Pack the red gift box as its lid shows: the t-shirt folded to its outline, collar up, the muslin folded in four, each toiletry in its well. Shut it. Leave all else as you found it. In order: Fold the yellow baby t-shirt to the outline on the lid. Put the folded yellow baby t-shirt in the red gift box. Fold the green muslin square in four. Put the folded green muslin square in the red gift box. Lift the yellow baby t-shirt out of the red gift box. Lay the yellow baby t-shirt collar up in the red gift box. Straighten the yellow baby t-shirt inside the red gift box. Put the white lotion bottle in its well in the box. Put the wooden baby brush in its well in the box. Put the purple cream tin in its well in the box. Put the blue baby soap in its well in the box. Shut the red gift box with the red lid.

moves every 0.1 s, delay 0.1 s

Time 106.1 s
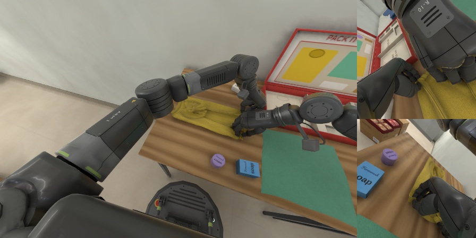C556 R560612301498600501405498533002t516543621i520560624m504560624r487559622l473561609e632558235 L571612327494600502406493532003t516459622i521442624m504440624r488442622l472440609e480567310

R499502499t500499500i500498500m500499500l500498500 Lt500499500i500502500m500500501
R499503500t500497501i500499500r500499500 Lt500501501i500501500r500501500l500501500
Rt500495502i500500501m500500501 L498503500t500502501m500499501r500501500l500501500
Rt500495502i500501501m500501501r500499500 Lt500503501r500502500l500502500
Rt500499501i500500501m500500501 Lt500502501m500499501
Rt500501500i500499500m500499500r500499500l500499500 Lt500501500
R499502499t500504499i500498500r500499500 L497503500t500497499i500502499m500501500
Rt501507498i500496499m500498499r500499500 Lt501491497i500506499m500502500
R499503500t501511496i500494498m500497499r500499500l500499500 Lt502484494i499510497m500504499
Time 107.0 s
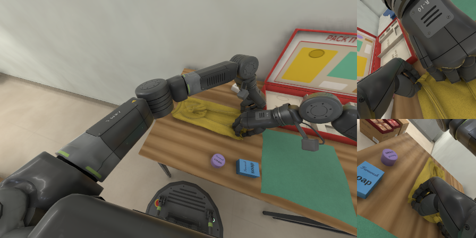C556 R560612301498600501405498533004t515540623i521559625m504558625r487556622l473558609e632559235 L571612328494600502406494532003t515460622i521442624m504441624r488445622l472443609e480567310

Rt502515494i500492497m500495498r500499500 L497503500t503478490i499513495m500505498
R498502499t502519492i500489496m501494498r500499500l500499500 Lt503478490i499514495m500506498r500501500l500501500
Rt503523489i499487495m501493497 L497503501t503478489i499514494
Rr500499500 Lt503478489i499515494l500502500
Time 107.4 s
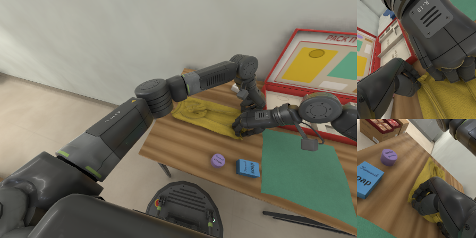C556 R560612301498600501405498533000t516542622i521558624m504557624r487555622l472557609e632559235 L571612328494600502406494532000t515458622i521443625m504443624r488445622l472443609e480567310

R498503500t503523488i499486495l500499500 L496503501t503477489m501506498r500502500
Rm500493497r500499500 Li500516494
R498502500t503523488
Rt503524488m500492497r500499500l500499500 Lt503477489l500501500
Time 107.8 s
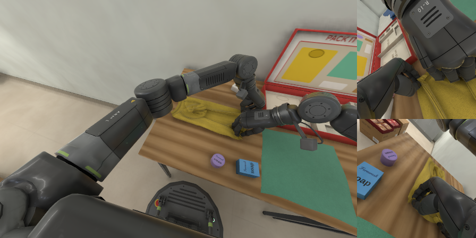C556 R560612301498600501405498533000t516543622i521558625m504557624r487554622l472556609e631559236 L571612328494600502406494532000t516458622i521443625m505443624r488447622l472445609e479567311

Ri499485494 L497503500m500507497r500501500
Lt503476488
Li498517493
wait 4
R496495500499500498500 L494495502500500499500e495495504
R493488502499500497500 L491488503499500498500e489489507
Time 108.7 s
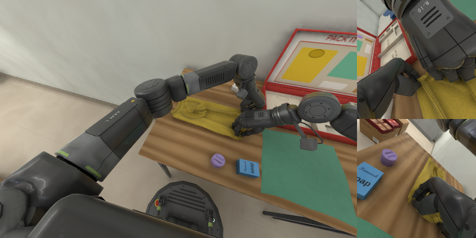C556 R559612301498600501405498533000t516543622i521558625m504557625r487553622l472555609e631559236 L571612328494600502406494532000t515458622i520443625m504443624r488448622l472446609e479567311

R490483503499500497500 L489482504499500497500e485486508
R489481502499500497500r500499500 L489480503499500496500e486489507
R489481502499500497500 L489480502499500496500
R489482503499500497500 L489481503498500496500
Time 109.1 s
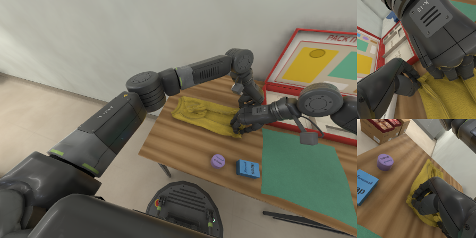C556 R557606302502600499406502533000t516543622i521558625m504556625r487553622l472555609e630556239 L567606329498600501405497533000t515458622i520443625m504443624r488448622l472446609e474563313

R489483504499500497500 L488482504498500497500
R488483504499500497500 L487482504499500497500
R487483504499500497500 L486483504499500497500
R486484504499500496500 L486483504499500496500
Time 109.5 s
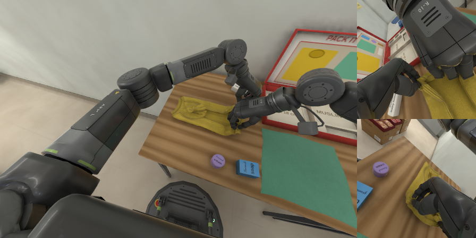C556 R553600303506600498406506533000t516543622i521558625m504556625r487552622l472555609e628553245 L563599331503600499405503532000t515458622i520443625m504443624r488448622l472446609e468562316

R485485504 L485483505499500496500
R485485505499500497500 L485484505499500496500
R485486505499500497500 L485485505498500497500
R485487505499500497500 L484487505498500497500
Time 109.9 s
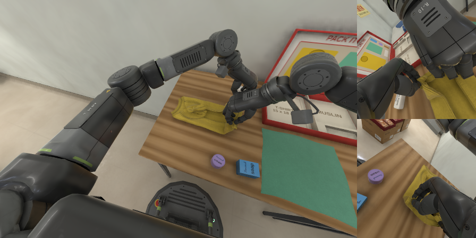C556 R547594305510599496406511532000t516543622i521558625m504556625r487552622l472555609e624549252 L558593333508600498406508532000t515458622i520443625m504443624r488448622l472446609e461561317

R484488505499500497500 L483487505499500497500
R484488505499500497500 L483488505499500496500
R483489505499500497500e486488517 L482489506498500496500e483499502
R483490505500500497500 L482490506498500497500
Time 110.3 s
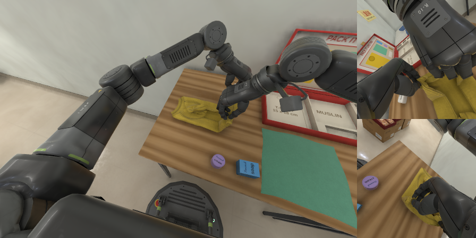C556 R542589308515599494407516532000t516543622i521558625m504556625r487552622l472555609e619546260 L552588335513599496406513532000t515458622i520443625m504443624r488448622l472446609e455561318

R483491505500500497500 L482491506499500497500
R483493505499500497500 L482492505499500496500
R482494506499500497500 L482493506499500496500
R482495506499499496500 L482494506499500497500
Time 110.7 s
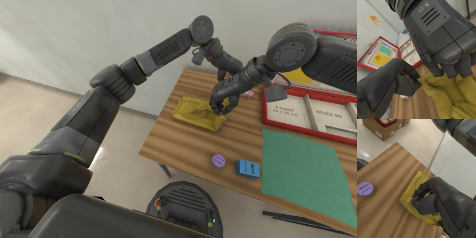C556 R535585310519598494407520532000t516543622i521558625m504556625r487552622l472555609e613542266 L545584338518598494407519532000t515458622i520443625m504443624r488448622l472446609e448561319

R482495506499500497500 L482496506499500497500
R484496505499500497500 L483497505499500497500
R489498503 L488498503499500498500
L495498501
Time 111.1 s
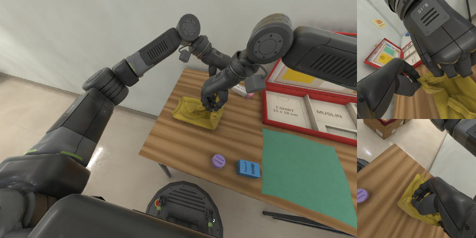C556 R529584313523597492408525531000t516543622i521558625m504556625r487552622l472555609e606539272 L538583340522597492408524531000t515457622i520443625m504443624r488448622l472446609e442563318

hold
hold
hold
hold
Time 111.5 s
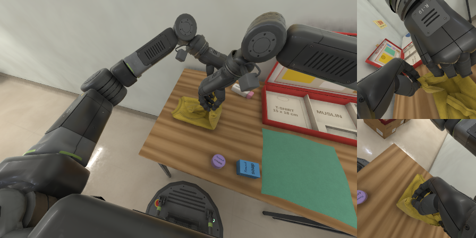C556 R528584313524597492408525531000t516543622i521558625m504556625r487552622l472555609e605539273 L537582341523597492408524531000t515457622i520443625m504443624r488448622l472446609e441564318

R493497501500500499500 L493498501500500498500
R487496504499500498500 L487497503499500496500
R483497506499500497500 L482498505499500495500
R482500506499500497500e481493512 L481500506499500495500
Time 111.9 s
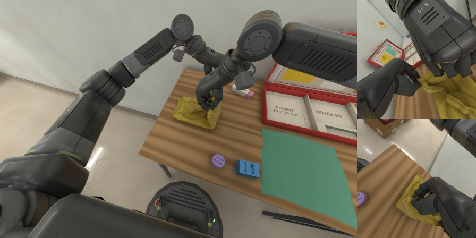C556 R525583314525596491409526531000t516543622i521558625m504556625r487552622l472555609e602538275 L535582341525596491409527531000t515457622i520443625m504443624r488448622l472446609e439565318

R483502505500500497500 L482503506499500496500e485506497
R484503505499500497500 L482504506498500497500
R484504505499500497500 L483504506499500497500
R484505505499500497500 L484506505499500497500
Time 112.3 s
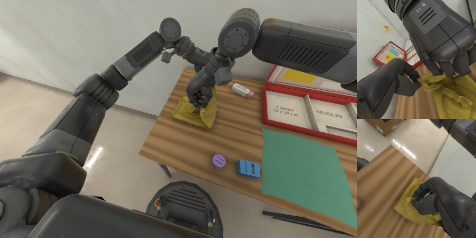C556 R519584317529595490410531531000t516543622i521558625m504556625r487552622l472555609e595535280 L528583344531594490411533531000t515457622i520443625m504443624r488448622l472446609e433567316

R485506505500500497500 L484507506499500497500
R485507505500500497500 L484508505499500496500
R485509505499500497500 L484508505499500496500
R485509504499500498500 L485509505499500497500
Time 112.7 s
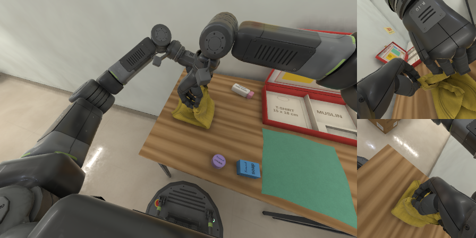C556 R512586319534594489411535530000t516543622i521558625m504556625r487552622l472555609e587536284 L521586347536593488412538530000t515457622i520443625m504443624r488448622l472446609e428571315

R486510504499500498500 L486510505498500497500
R487511504500500497500 L486512504498500497500
R488512504500500497500 L487513504499500497500
R488512504499500497500 L487513504499500497500
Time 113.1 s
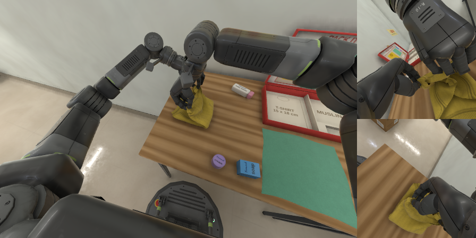C556 R507591322537592487413539530000t516543622i521558625m504556625r487552622l472555609e579537287 L515590349540590486414543529000t515457622i520443625m504443624r488448622l472446609e424575312

R489513504499500497500 L488513504499500497500
R490513503499500497500 L489514503499500496500e495507496
R491514503500500497500 L490514503499500496500
R490514503500500497500 L490515503499500497500
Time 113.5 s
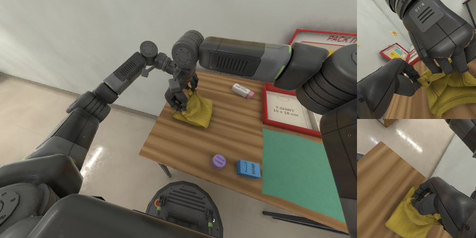C556 R502597323541590486415544529000t516543622i521558625m504556625r487552622l472555609e572540290 L510596351545588485417547528000t515457622i520443625m504443624r488448622l472446609e422579310

R490515502499500497500 L491515503499500497500
R492515502499500497500e484516504 L491516503499500497500
R493515502499500498500e486518504 L492516502499500497500
R493514502499500498500e487518503 L493515501499500497500
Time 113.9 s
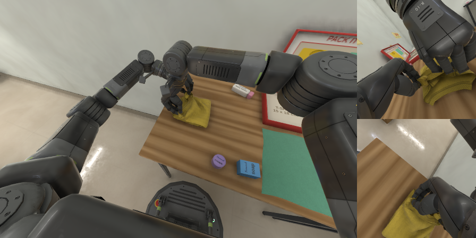C556 R498603325546588485417548528000t516543622i521558625m504556625r487552622l472555609e565544292 L506603353549585483419552527000t515457622i520443625m504443624r488448622l472446609e421583308

R496509501e490512502 L496510501
L499503500500500499500
hold
hold
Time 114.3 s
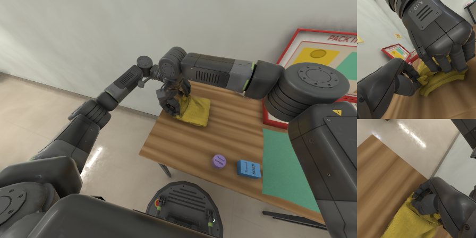C557 R496607326547587484418550528000t516543622i521558625m504556625r487552622l472555609e562549292 L504607353552584483421555527000t515457622i520443625m504443624r488448622l472446609e421585307

hold
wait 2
R501499499 L502498499
hold
R502499499
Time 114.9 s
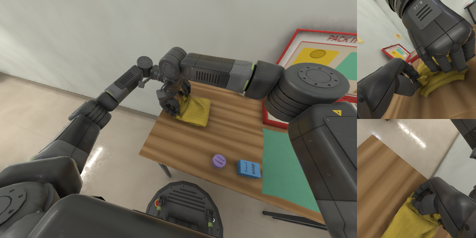C556 R496607326547587484418550528000t516543622i521558625m504556625r487552622l472555609e562549292 L505607353552584483421555527000t515457622i520443625m504443624r488448622l472446609e421585307

hold
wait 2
R500498499t502521490i499486495m501494497r500501500 Lt503479490i500515494m500506498r500499500
Rt501509496i500493498m500498499r500505500l500504501 L501498498t501491496i500508497m500502499r500495500l500496501
Rt500495501i500501500m500504500r500508500l500507500 Lt500505501i500499499m500497500r500492500l499493500
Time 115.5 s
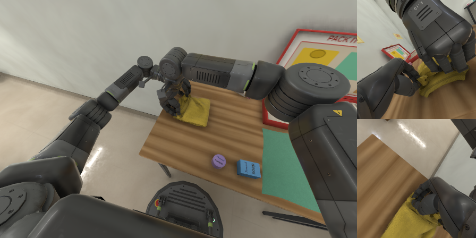C556 R496607326547587484418550528000t516543622i521558625m504556625r487552622l472555609e562549292 L505607354552584483421555527000t515457622i520443625m504443624r488448622l472446609e421585307

Rt499489502i501503500m500505500r500508500l501507500 L500498499t499510502i500496500m500495500r500492500l501493500
R498498499t499488503i500504501m500506501l500506500 L497499500t500512503i500495501m500495501r500494500l500494500
R495498501t499491502m500503501r500503500l500503500 L494498501t500509502m500497501l501496500
R492498502t500497500i500501500 L492498502t500503500i500499500
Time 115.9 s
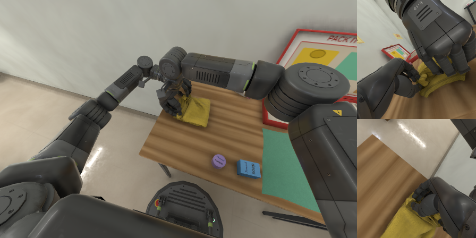C556 R496607326547587484418550528012t515534624i521561625m504561625r487561622l473563609e562549292 L504607354552584483421555527011t515466624i521439625m504439625r488439622l472438609e420585307

R491498502 L491498502
R491498501t500501500 L491497502t500499500
R492497502t500501500 L492496502
R492494502 L493493502
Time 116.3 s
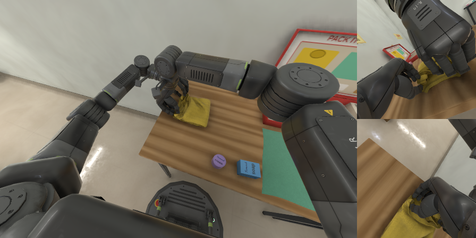C556 R492606327547587484418550528016t515531624i521562625m504562625r487562622l472564609e558549292 L501607355552584483421555527015t515469624i521439625m504438625r488438622l473436609e419585307

R493490502 L493490501
R495485500 L495485501
R498481500 L497481500
R500479499 L500479499
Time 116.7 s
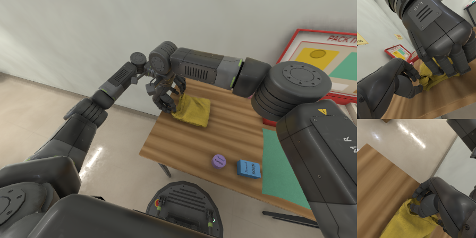C557 R489603328547587484418550528015t515532624i521562625m504562625r487562622l472564609e554547292 L498603356552584483421555527015t515468625i521439625m504438625r488438622l473436609e418583307

R502480498 L502480498
R502486498 L502487498e499492503
hold
hold
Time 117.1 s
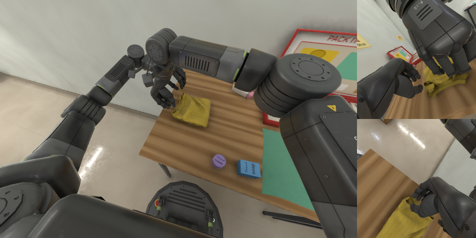C556 R489596328547587484418550528015t515532624i521562625m504562625r487562622l472564609e554544292 L498596356552584483421555527015t515468625i521439625m504438625r488438622l473436609e417580308

L501499499
hold
hold
R504499497502504501500 L503498498501501501500
R507498495503508502500t500499500i500501500l500501500 L505498497502502502500
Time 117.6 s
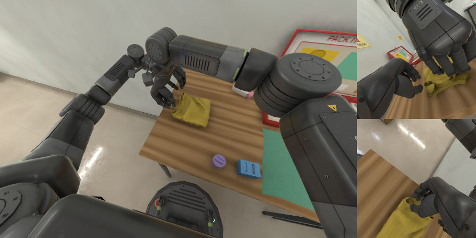C556 R489596328547587484418550528015t515532624i521562625m504562625r487562622l472564609e554544292 L498596356552584483421555527015t515468625i521439625m504438625r488438622l473436609e417580308

R510498494504511503500e520495499 L507497496502503503500
R510498494504511503500m500501500r500501500l500501500 L508498496502503504500t500501500i500499500r500499500l500499500
R511497494504512503500 L508497497502503504500
R510497494505512504500t500499500i500501500r500501500l500501500 L507497497502503503500m500499500
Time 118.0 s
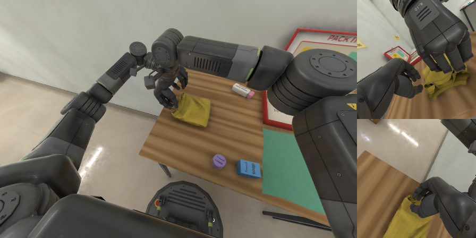C557 R492596326542589482421545541016t515531624i521563625m504562626r487563622l472565609e561542292 L500596355548586483420551531015t515468625i521438625m504438625r488438622l473436609e419578310

R511498493505513504500r500501500 L508498496502503503500
R512498493505513504500t500499500m500501500r500501500l500501500 L508498496503503504500i500499500r500499500
R512497493505514504500 L509497496503504504500
R512497492505514504500t500499500i500501500m500501500r500501500l500501500 L509497496503504504500t500501500l500499500
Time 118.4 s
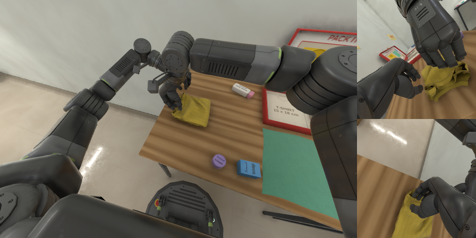C557 R496595324534592482428538558018t515530624i521563625m504563626r487564622l472566609e570541290 L503595354543589484419546536017t515469625i521437625m504437625r488437622l473435609e422576311

R512498492505514504500 L509497496502504504500
R513498492505515504500t500499500i500501500m500501500r500501500l500501500e519493493 L509497496503503504500m500499500
R513498492506515504500i500501500 L509498496503504504500
R513497492506515504500t500499500i500501500m500501500r500501500l500501500 L509497496503504504500i500499500r500499500l500499500
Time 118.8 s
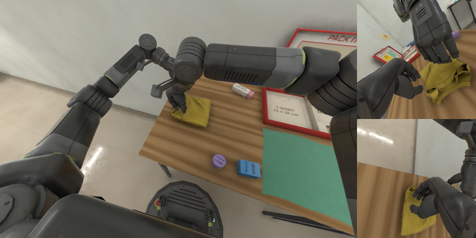C557 R501595321525595483440529574020t515529624i521564625m504564626r487565622l472567609e579539288 L506595353537592485419540542018t515470625i521437625m504437625r488436622l472434609e425574313

R513498491506516504500m500501500r500501500l500501500 L510497496503504505500
R514497491506516505500t500498500i500501500m500502500r500502500l500502500 L511497496503504505500t500501500m500499500
R514498491506516505500i500501500m500501500r500501500 L510497495503504505500
R514498491506517505500i500502500m500501500r500501500 L510497495503504505500i500499500r500499500l500499500
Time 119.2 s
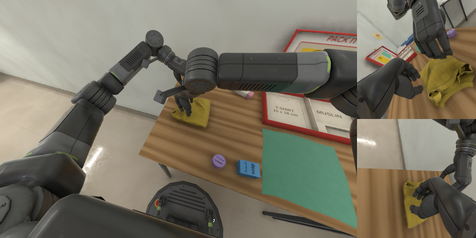C556 R505595319515598487456518588022t514528624i521565625m504566626r487566622l472568609e586538285 L509595352530594487419533548019t515470625i521436625m504436625r488435622l472433609e430572315

R513498491506517504500i500501500 L510498495503504505500
R514497491506517504500t501499500i500501500m500501500r500501500l500501500 L510497496503504504500t500501500m500499500
R514498490506517505500e510497494 L510497496503504504500
R514498491506517505500i500501500m500501500r500501500l500501500 L510497495503504505500i500499500r500499500l500499500
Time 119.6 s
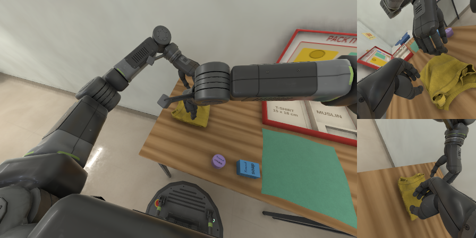C556 R511594316507600493478508597025t515527624i521567625m504567626r487567622l472569609e591537283 L513594351523597489420526554021t515471625i521435625m504435625r488434622l472432609e435569316

R512499493504517503500t500499500 L511497495503504505500
R509500495503518502500 L510498495503504505500t500501500m500499500
R506501497501518501500 L510498496503504505500
R505502499500518501500 L509498496503504505500i500499500r500499500l500499500
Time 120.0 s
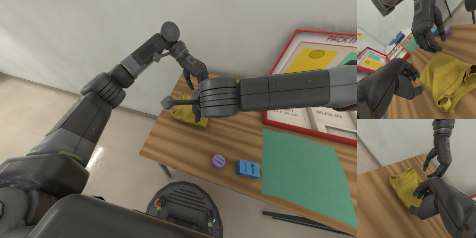C556 R515594314501600500502500600027t515526624i521568625m504568626r487568622l472570609e593537282 L517594350516598492422518560022t515472625i521434625m504434625r488433622l472432609e440566318

R504502501500518500500 L510497495503504504500
R505502501500518500500e487499506 L510497495503505504500t501501500m500499500
R504502501500518500500e487498506 L510497495503505504500
R505502501500518500500 L509498496503504505500i500499500l500499500e514490501
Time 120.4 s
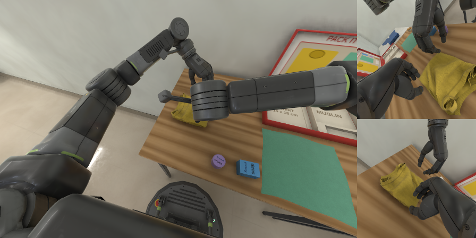C556 R517595314500600500528500596027t515526624i521568625m504568626r487568622l472570609e588537284 L521593348509599495425510565024t515473625i521433625m504433625r488433622l472431609e446563318

R504502500499518500500 L509497496503504505500t500501500
R504501500499518500500 L509497495503504504500r500499500
R504502500499517500500e487497504 L509498495503504504500
R504502501500516500500e488488502 L509499496503503504500
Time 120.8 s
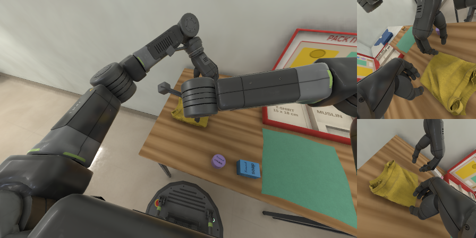C556 R519596314499600499551501586027t515526624i521568625m504568626r487568622l472570609e584538286 L524593347503600499428503570026t515474625i521432625m504433626r488432622l472430609e451560319

R504501501500516500500e487484501 L508503495
R504501501500516500500e487486501 L506507495501501501500
R504501501500515500500e489491501 L504509495
R504501501500515500500e489492501 L504510495
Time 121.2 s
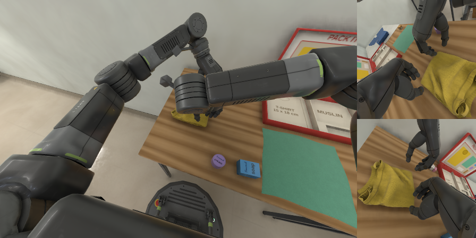C557 R520597315499600499570501571027t515526624i521568625m504568626r487568622l472570609e579532286 L527594345499600501430498572026t515474625i521432625m504433626r488432622l472430609e454559318

R503501500500514500500e489489500 L504509495
R503501500500513500500 L504509495
R503501500500513500500 L504507496
R503503500499512500500 L504509495
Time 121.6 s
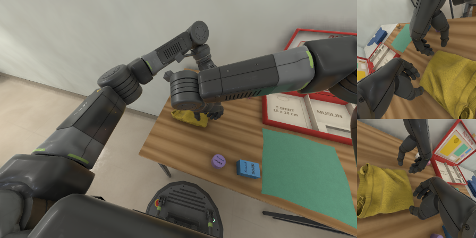C556 R522598316499600500583501556027t515526624i521568625m504568626r487568622l472570609e575529287 L529598344499600501431498572026t515474625i521432625m504433626r488432622l472430609e455561318

R503508500499509500500 L504508496
R502512500500505500500 L503507496
R501510499
L501500498
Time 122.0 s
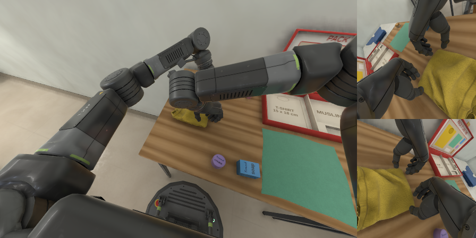C556 R523602316499600499590502544027t515526624i521568625m504568626r487568622l472570609e573532288 L530602343499600501431498572026t515474625i521432625m504433626r488432622l472430609e456564318

hold
hold
R500501499 L500502499
R501504499 L501504499
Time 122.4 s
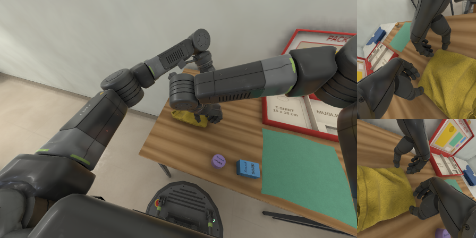C556 R523603316499600499590501544027t515526624i521568625m504568626r487568622l472570609e573533288 L530603343499600501431498572026t515474625i521432625m504433626r488432622l472430609e456564318

R501506499 L501506499
R501505499 L501505499
R501505499 L501505498
R501505498e500500500 L501505498
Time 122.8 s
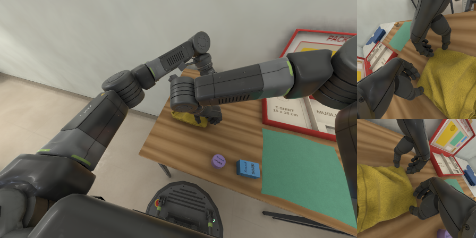C556 R523605316499600499590501544027t515526624i521568625m504568626r487568622l472570609e573534288 L531605343499600501431498572026t515474625i521432625m504433626r488432622l472430609e456565317

R501505498 L501505498
R501505499 L501505499
R501506499 L501505499
R501505499 L501505499
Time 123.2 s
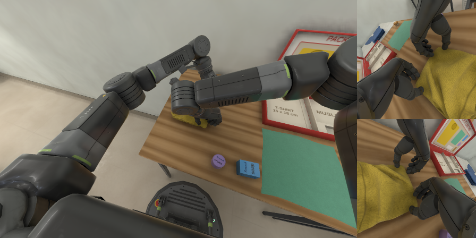C556 R524608316499600499590501544027t515526624i521568625m504568626r487568622l472570609e573535289 L531608343499600501431498572026t515474625i521432625m504433626r488432622l472430609e456566317

R501502499 L501503499
hold
hold
R500499499
